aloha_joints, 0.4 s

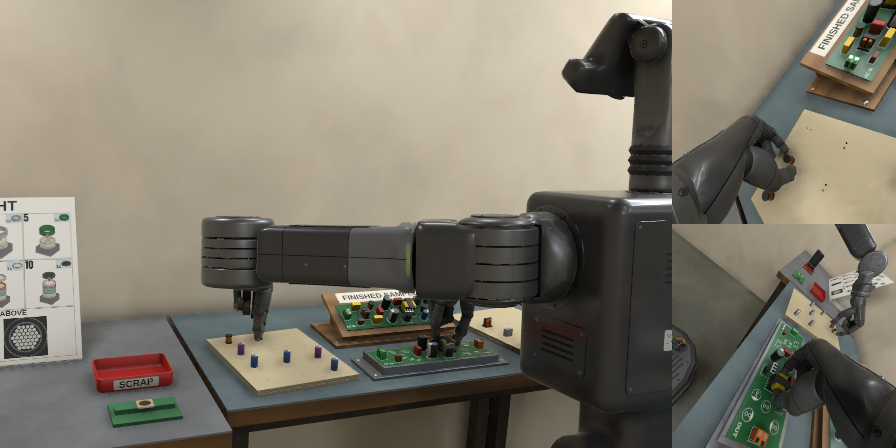R joints 92 29 -97 96 104 -47 -30, 452 13 842, 0 1 -100, 1 100 1, 10, tips 15 30 124, 15 65 125, 7 45 63, -10 42 56, -22 42 51. L joints 88 54 -93 76 89 -43 -2, 617 329 829, 0 0 -100, -92 40 0, 11, tips 15 -29 124, 16 -65 126, 6 -43 74, -10 -41 66, -22 -39 59. Torso joints 232. Camera -658 727 1301, 90 -38 -19, -38 -92 6
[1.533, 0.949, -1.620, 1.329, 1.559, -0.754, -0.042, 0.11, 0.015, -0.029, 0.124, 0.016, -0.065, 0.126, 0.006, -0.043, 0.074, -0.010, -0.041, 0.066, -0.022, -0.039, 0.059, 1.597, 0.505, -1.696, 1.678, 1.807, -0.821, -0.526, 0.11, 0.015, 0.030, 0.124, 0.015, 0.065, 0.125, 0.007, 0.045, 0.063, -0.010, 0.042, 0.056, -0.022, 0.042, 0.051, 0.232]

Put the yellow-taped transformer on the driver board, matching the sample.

[1.533, 0.948, -1.620, 1.328, 1.559, -0.754, -0.042, 0.00, 0.015, -0.037, 0.125, 0.017, -0.055, 0.126, 0.006, -0.044, 0.074, -0.010, -0.040, 0.065, -0.022, -0.039, 0.059, 1.597, 0.505, -1.697, 1.678, 1.806, -0.820, -0.527, 0.15, 0.015, 0.027, 0.124, 0.016, 0.068, 0.125, 0.006, 0.045, 0.063, -0.010, 0.041, 0.056, -0.022, 0.042, 0.050, 0.232]
